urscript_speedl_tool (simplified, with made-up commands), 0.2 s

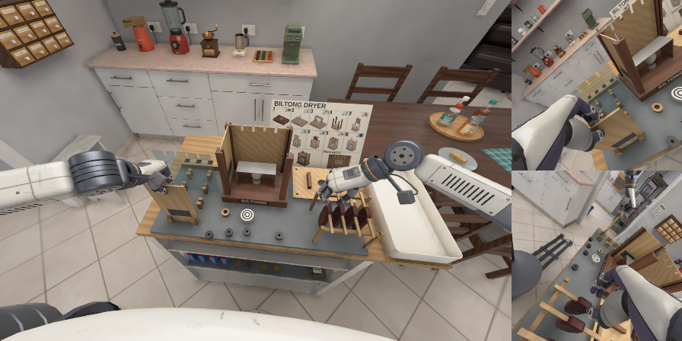R 237 508 308, 0 100 0, -99 0 11, 22, tips 15 28 124, 24 65 125, 6 65 125, -10 40 66, -22 39 60. L -270 472 329, 1 100 0, -11 0 -99, 0, tips 15 -39 124, 24 -53 125, 7 -53 125, -9 -36 64, -21 -40 53. Base. Head 6 50. Camera 692, 0 76 65, 100 0 0

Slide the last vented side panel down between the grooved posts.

right: speedl(in_tool([0.000, 0.000, 0.000, 0.00, 0.00, 0.00]), a=5)
right: rq_move(198)
right: set_thumb([0.000, 0.000, 0.000])
right: set_index([0.000, 0.000, 0.000])
right: set_middle([0.000, 0.000, 0.000])
right: set_ring([0.000, 0.000, 0.000])
right: set_little([0.000, 0.000, 0.000])
left: speedl(in_tool([0.000, 0.000, -0.109, 0.00, 0.00, 0.00]), a=5)
left: rq_move(255)
left: set_thumb([0.000, 0.000, 0.000])
left: set_index([0.000, 0.000, 0.000])
left: set_middle([0.000, 0.000, 0.000])
left: set_ring([0.000, 0.000, 0.000])
left: set_little([0.000, 0.000, 0.000])
set_base([0.000, 0.000, 0.00])
set_head([0.00, 0.00])
